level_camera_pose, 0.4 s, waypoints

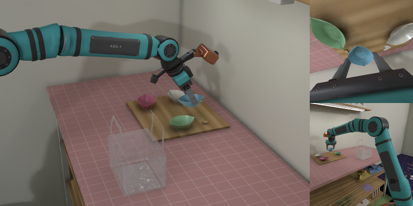R 128 694 1438, 45 88 12, -27 0 96, 69. Camera 790, 0 45 89, 100 0 0
R532674610545588512473500596069

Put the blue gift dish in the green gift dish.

R524675592543588519459500591059
